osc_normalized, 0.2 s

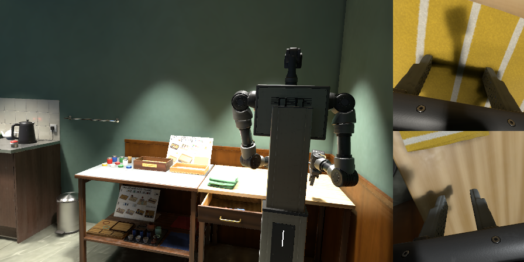R 394 -196 906, 38 6 -92, 93 0 38, 34. L 449 18 815, 14 0 -99, 3 -100 0, 73. Base. Camera -1502 104 1423, 96 25 -12, 26 -97 3

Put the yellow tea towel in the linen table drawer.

[0.000, 0.000, 0.000, 0.000, 0.000, 0.000, 0.39, -0.001, -0.001, -0.006, 0.000, 0.000, 0.000, -0.19, 0.000, 0.000, 0.000]
